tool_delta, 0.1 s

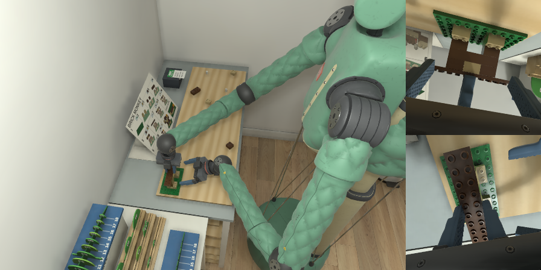R -168 1239 817, -1 100 0, 99 1 -14, 28. L -99 1249 808, -86 49 11, -13 0 -99, 110. Base. Camera 2112, -1 77 64, 100 1 0

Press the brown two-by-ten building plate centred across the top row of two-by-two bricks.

R500500502499500500515 L500500499500500500500 B500500500
